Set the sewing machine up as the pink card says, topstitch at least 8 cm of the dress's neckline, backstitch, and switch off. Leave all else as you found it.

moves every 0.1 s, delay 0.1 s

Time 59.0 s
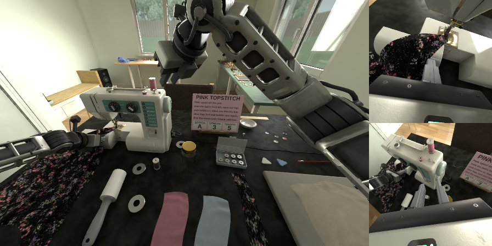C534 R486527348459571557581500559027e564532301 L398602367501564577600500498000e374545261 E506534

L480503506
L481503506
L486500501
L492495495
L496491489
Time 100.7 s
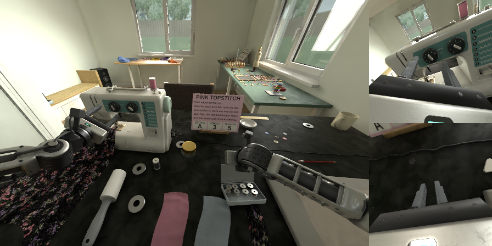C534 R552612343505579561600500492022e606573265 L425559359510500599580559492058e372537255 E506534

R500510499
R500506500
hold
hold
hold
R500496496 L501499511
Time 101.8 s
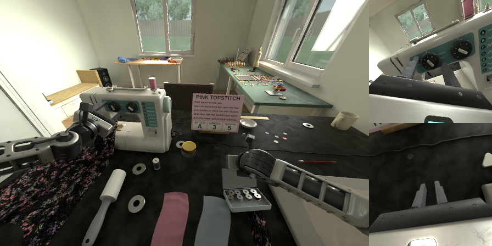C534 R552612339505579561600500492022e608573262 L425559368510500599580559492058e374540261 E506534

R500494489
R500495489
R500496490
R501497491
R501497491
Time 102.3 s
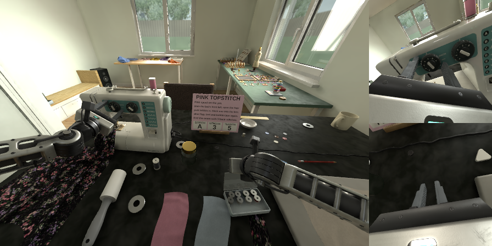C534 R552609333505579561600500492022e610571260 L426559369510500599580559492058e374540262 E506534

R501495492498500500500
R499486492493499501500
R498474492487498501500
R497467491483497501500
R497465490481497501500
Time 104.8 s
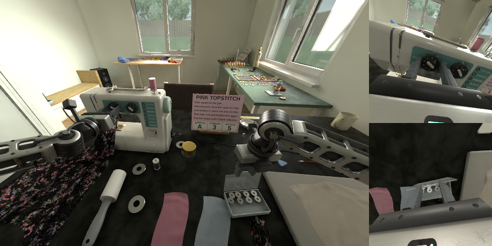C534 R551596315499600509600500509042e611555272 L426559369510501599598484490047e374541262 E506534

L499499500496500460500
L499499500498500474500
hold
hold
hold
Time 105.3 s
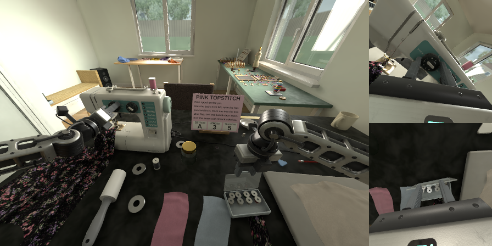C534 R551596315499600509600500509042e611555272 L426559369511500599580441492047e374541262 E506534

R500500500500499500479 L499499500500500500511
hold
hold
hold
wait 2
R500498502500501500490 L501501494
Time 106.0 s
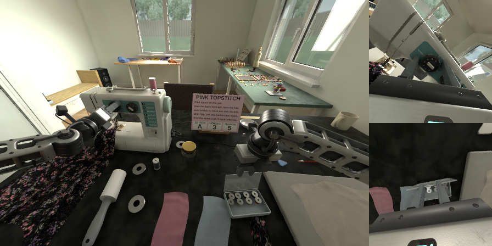C534 R551596315499600509600500509029e611555272 L425558369511500599580441492058e374540261 E506534

R500495506 L502500484500500499500
R501493513500501500500 L508500481500500497500
R501495522500502500500 L520500486500500495500
R502497531500504500500 L531501493499500493500
R502499537500504500500 L536500496499500492500
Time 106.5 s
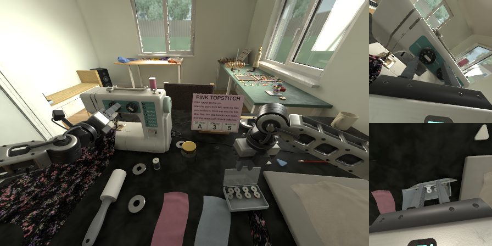C534 R551594321499600509600500507029e609554275 L429559363511500599578438492058e373540260 E506534

R502499539501504500500 L532500499499500492500
R502500539501504500500 L525500504499500494500
R502500540501505500500 L516500510500500497500
R502500539500505500500 L508499514
R502500539500504499500 L503500513
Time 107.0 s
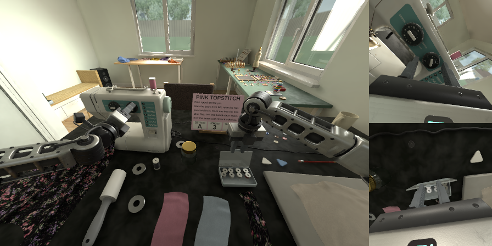C534 R552594341500600509600500499029e600552284 L444559364510500599570429493058e378546271 E506534

R502500539500504499500
R502500536501504500500
R502502529501503500500
R502504520501502500500
R500505511
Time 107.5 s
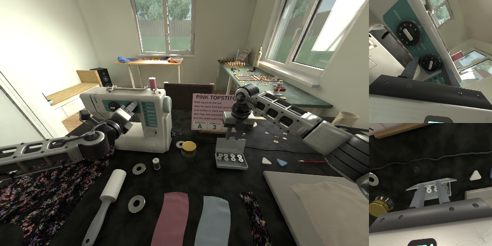C534 R553594360501600509600500492029e587549292 L445559367510500599570429493058e380546273 E506534

R500504505500501500500
R500502502
hold
hold
R500500494509500499500 L500500501500500500483
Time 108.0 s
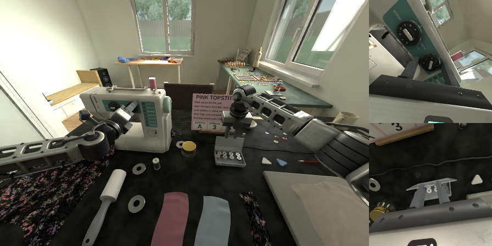C534 R554596363501600509600500491029e584549294 L445559367510500599570429493058e380546273 E506534

R499499488519500498500
R500500484523500498500
R499501484522500498500 L500500500500500502500
R499502484521500498500 L500500500501500517500
R499504484521500498500 L500500500503500533490
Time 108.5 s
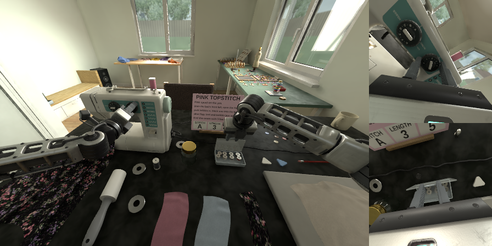C534 R553595358504592538600500490029e599554284 L445559367511500599571430492047e380546273 E506534

R499505484521500498500 L500500500504500541500e501493503
R498506484520500498500 L500500500505500543500
R497509483514500499500 L500500500505500543500
R498512482507500500500 L499500500504500542500
R498517482 L499500500504500542500
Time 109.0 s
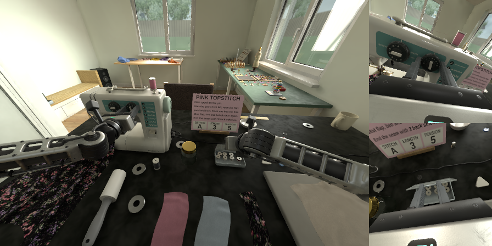C534 R552597349507571570600500490029e609560272 L445559367511500599599493489047e380544274 E506534

R499520482499500500500 L499500501505500543500e501492503
R499523484 L499500501505500543500
R499525487 L499500501504500540500
R500527490 L499500501503499525500
R500525493e501500499 L499500501501499509500
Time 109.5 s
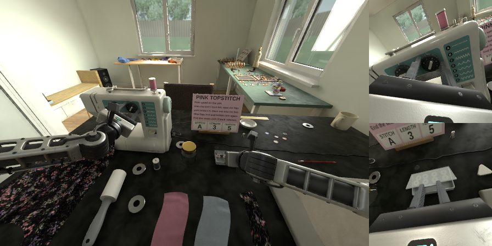C534 R551605341507569572600500491029e610565266 L445559367511500599576564492047e380540275 E506534

R500517496e501495503
hold
hold
R501503500
R501503500498500500513 L499500501500500500512
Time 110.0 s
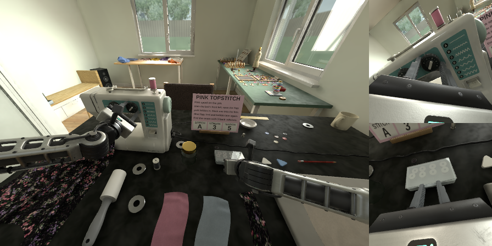C534 R551611339507569572600500491029e611565266 L445559367511501599570571492047e380540275 E506534

hold
hold
R500500501499500501500
R500499500499499501500
R500492500497495500500
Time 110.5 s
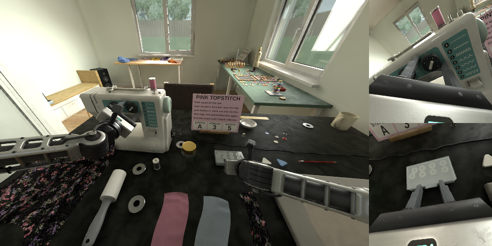C534 R551612339506570571600500491042e611565266 L445559367511500599570571492059e380540275 E506534

R500485501494491500500 L500500498500500499500
R500487507493492500500 L497497488499499496500
R501496513493496500500 L492493479496498491500
R501504513495499500500 L484483481488496478500
R501509509497500500500 L478474490482494465500
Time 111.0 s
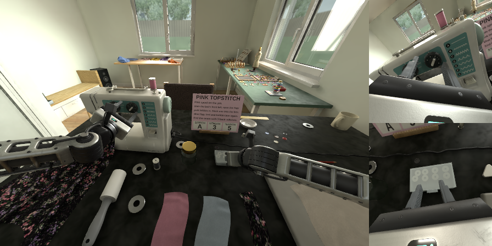C534 R552608342500577563600500501042e612559268 L442557361509504600577563490059e378539272 E506534

R500511505498500500500 L477471496479494464500
R500511501 L477474500479495469500
R500509500 L478477504479498476500
R500510499 L479481510478501485500
R500512499 L479484516478504493500
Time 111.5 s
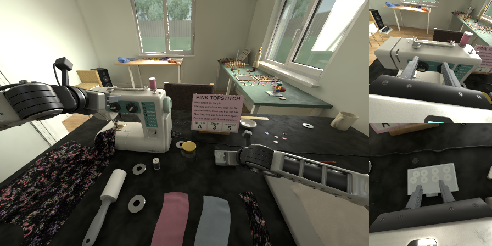C534 R552612345499578562600500501042e611561269 L430543361511536593599508485059e373533261 E506534

R500512499 L479486521477507498500
L478488524476509502500
L484494523480509503500e516483532
L492501520487507503500
L497508518493504502500
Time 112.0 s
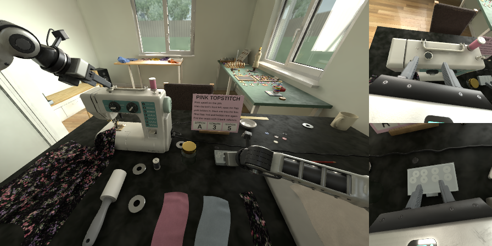C534 R552612345499578563600500501042e611561269 L420536372521568570596499471059e378526272 E506534

L501513516
L504515515
L504515515
L504512512
hold
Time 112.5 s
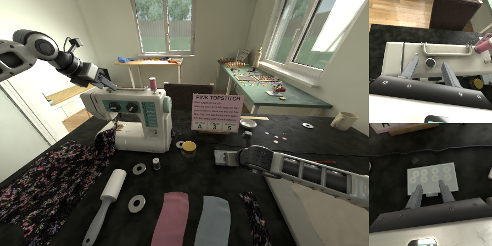C534 R552612345499578563600500501042e611561269 L421543380522571567595499469059e382525279 E506534

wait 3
L500501501
R501511499 L500501502
hold
L501501502
hold
hold
R500497497498500500472 L500501501499500500460
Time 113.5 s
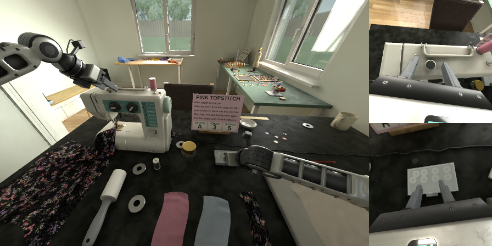C534 R552612345499578563600500501042e611561269 L421543381522570567595500469059e383526280 E506534

R501484494 L501501501499500500460
R502477485497500500500 L501499501500500500464
R504481473494501500500e511485493 L498499500501497500500
R506493458490502500500e513487488 L498499500501482501500
R509502447487503500500e515491482 L498499500500466501500
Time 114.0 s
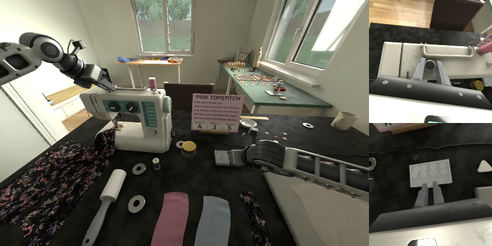C534 R553604336500582557600500500014e613557267 L421544381520571568596499473027e383526280 E506534

R510506442486503500500e515493479 L498499500500458501500
R509508446487503500500 L498499500500457501500
R507515460490502500500 L498499499500457501500
R504522476494501500500 L498499499500457501500
R502524489497501500500 L499499499500457501500e542487532
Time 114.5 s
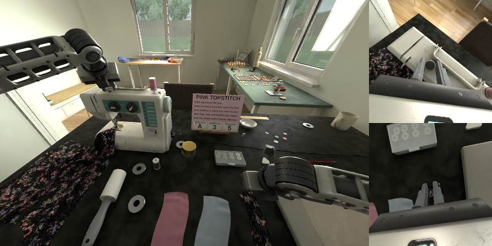C534 R557609311502592539600500496014e620554257 L420543380467571562588500547027e392520289 E506534

R501522496 L499499499500457501500
R500517500 L500499498500457501500
R500512501 L500500498500460501500
L501500499500475501500
R500504499 L502500500500491501500
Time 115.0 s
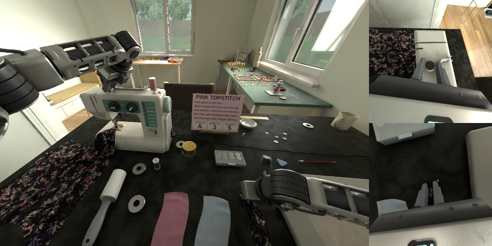C534 R557618309502592538600500495014e620557256 L419543380433571523533500594027e416516305 E506534

hold
hold
R500504507499501500500
R500504515499502500500
R501504519500503500500
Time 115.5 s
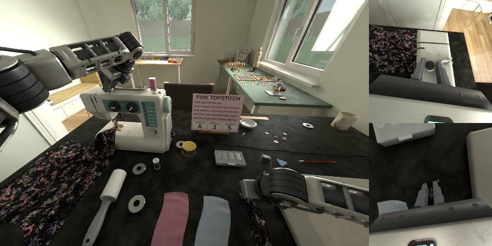C534 R557617311502593538600500494014e620557256 L419543380432570521530500595027e420517307 E506534

R502504518500504500500
R502504519499504500500
R502504519499503500500
R501503519500503500500
R501503519500504500500
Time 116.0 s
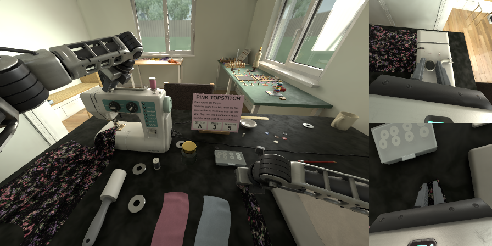C534 R558617321504593537599500488014e616559262 L419543380432570522530500595027e420516307 E506534

R501503519500504500500e492500512
R501503518500503500500
R501503512500502500500
hold
hold
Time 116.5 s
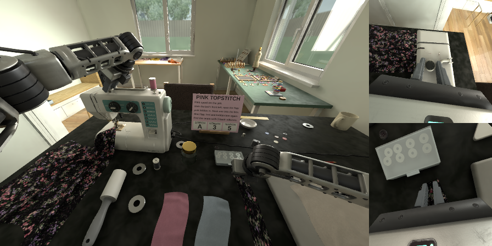C534 R558618328506593537599500483014e613559267 L419543380432570522530500595027e420517307 E506534

hold
R500492499500499500540
R497482499502498501540
R486478504507491503540
R474482507512483504540
R466486510516478505540
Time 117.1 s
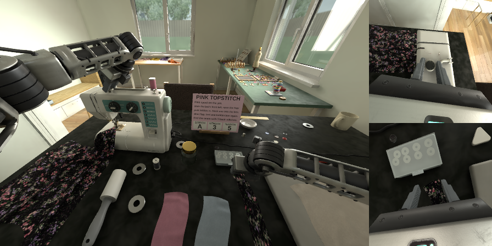C534 R555612329502591541599502489056e614557266 L419543379432570522530500595027e420517307 E506534

R462488511519475506517
R460488511520474507500
R459488510519474507500e500503498
R458488509519473506500e499502501
R459487509520473506500e497504502
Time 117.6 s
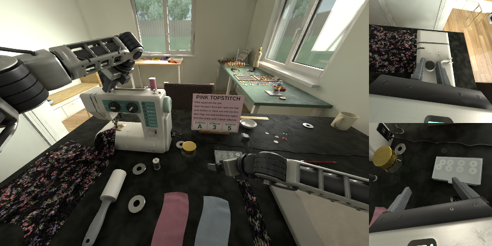C534 R535605334470572562593509535104e614559264 L419543379432570521530500595027e420517307 E506534

R459487508520474507500e495505504
R462488506518476507500e493506506
R476492503511484504500e495505504
R492497501504494502500e498502501
hold
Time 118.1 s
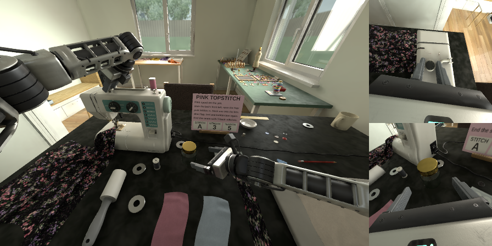C534 R516599337437548561570500572104e612562267 L419543379432570521530500595027e420517306 E506534

hold
hold
R492505509e491510506
R484510517e482517512
R481512519e479516515
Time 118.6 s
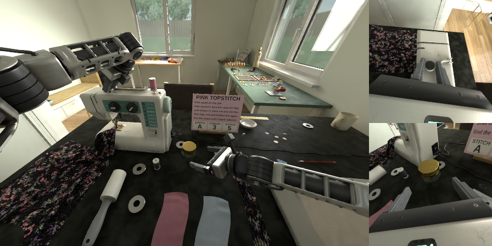C534 R514599339436547561569500572104e610563268 L419543379432570521530500595027e420517307 E506534

R483512518500501500500e480511515
R483512517
R484512516
R485511515
R486511514
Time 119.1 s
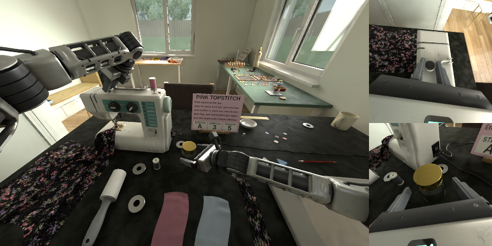C534 R505606348437547561570500572104e600569275 L419543379432570521530500595027e420516306 E506534

R491507509
hold
hold
hold
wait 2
R501500501
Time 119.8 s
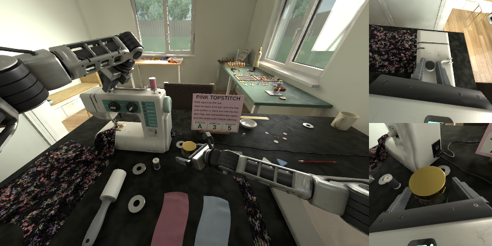C534 R501609352437547561570500572104e595571278 L419543379432570521530500595027e420516307 E506534

hold
hold
hold
R500500500500500500461
hold
hold
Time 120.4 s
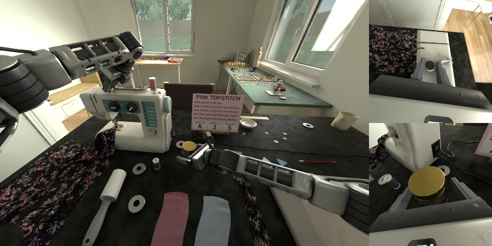C534 R501609352437547562570500572083e595571278 L419543379432570521530500595027e420516307 E506534

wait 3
R500500500500500500490
hold
R503494496
R507483490500499500500
R516479481
R526488469
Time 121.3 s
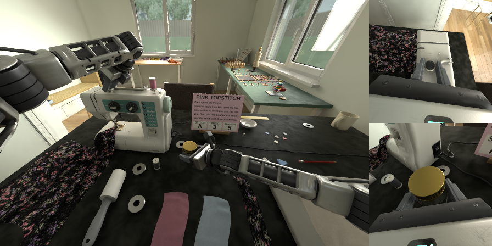C534 R502606350437547561569500572071e597570277 L419543379432570521530500595027e420516306 E506534

R527502468
R518512478
R508515490e504511484
R503514496e499512490
R501509499e498508495
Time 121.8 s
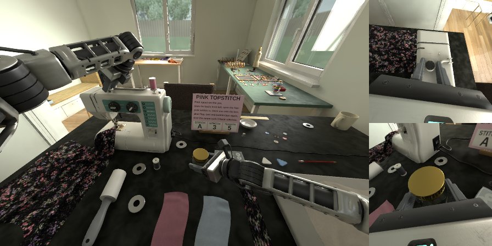C534 R512607338436547561569500572071e607571265 L419543379432570521530500595027e420516306 E506534

hold
hold
R501501501500500500529
hold
hold
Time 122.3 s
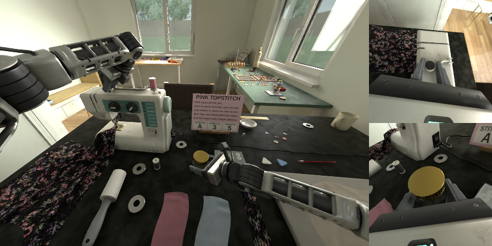C534 R513609338436547561569500572080e607573264 L419543379432570521530500595027e420516307 E506534

hold
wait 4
R501499498
R509493491e508500488
R518486483e516494480
R522482480
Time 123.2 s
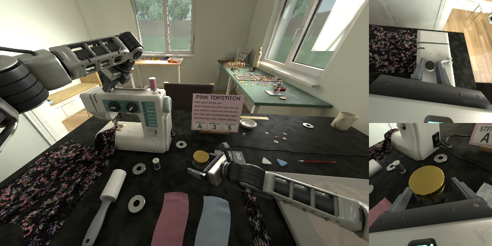C534 R514608337436547561569500572100e608573262 L419543379432570521530500595027e420516306 E506534

R520479482
R513472487
R507464494
R502458498
R500459500
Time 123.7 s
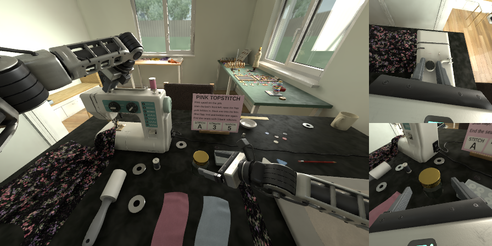C534 R522594329436547561569500572100e617564255 L419544379432570521530500595027e420517307 E506534

R500473500
hold
hold
hold
hold
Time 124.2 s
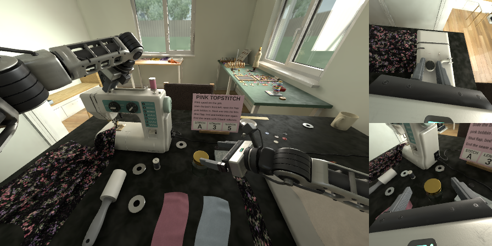C534 R522583329436547561569500572100e619559257 L419544379432570521530500595027e420517307 E506534

hold
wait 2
R492498525496505497460e485500528
R485495549492509493460
R481492558490511492460
R482495555490511492460
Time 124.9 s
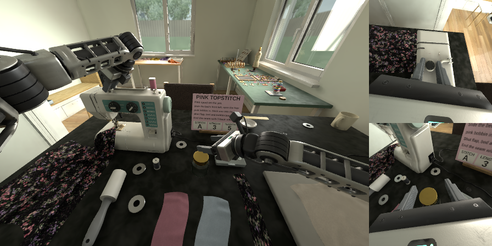C534 R518581342444555562575501567060e613559267 L419543379432570522530500595027e420517306 E506534

R479501549492508493460
R476509541494504495460
R473518533497501497460
R470524527499498498480
R468529523500496499500
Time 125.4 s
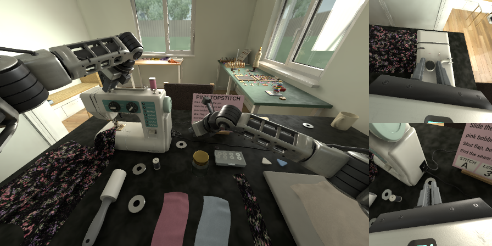C534 R505586364455567560580500560000e590558288 L419543379432570521530500595027e420517306 E506534

R468531521500495500500e465506512
R467531520500495500500
R469528519501495500500
R481519511
R494507504500499501500
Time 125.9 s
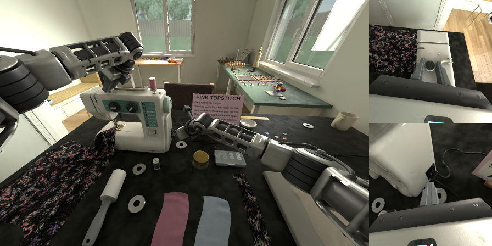C534 R489601374451567555575500567000e570561295 L419544379432570521530500595027e420517306 E506534

hold
hold
hold
L502500500499500499510
L502500500499500499504
hold
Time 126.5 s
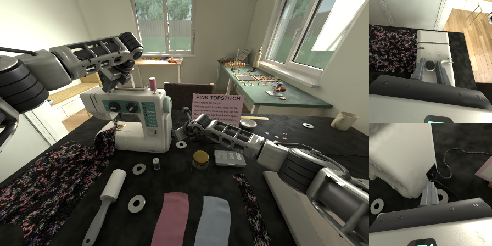C534 R488601375450567555574501567000e568562295 L419544379432570521530500595032e420517307 E506534

hold
L501500501500501500500
hold
L505495499
L514487496
R498503503 L515484490501506500500
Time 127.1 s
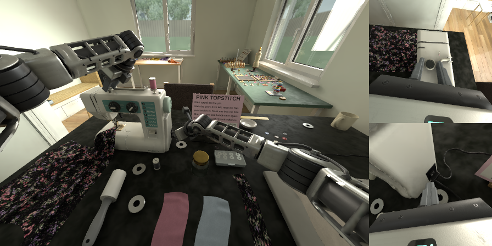C534 R488601375450567555575501567000e568562295 L421542379432571521530501595031e421516307 E506534

R494509509501499499500 L508489482502514502500e471488485
R491512511 L497498474502520503500e452490474
R492510510 L490506470502524503500e444500468
R495507508 L488510469502527503500e443508463
R497504507 L486514469502530503500
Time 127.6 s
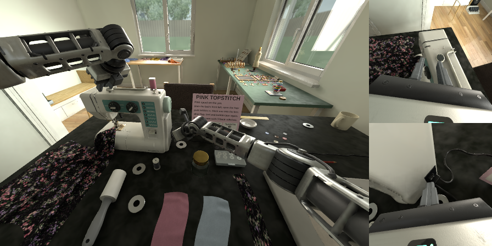C534 R485606379450567555574499567000e562562296 L422539367440566545559499581031e404512297 E506534

R499502508 L486520466503534504500
R500500510 L487530470504535504500
R499499510 L490542479505533503500
R499498510 L493552489506530502500
L494557493507528502500
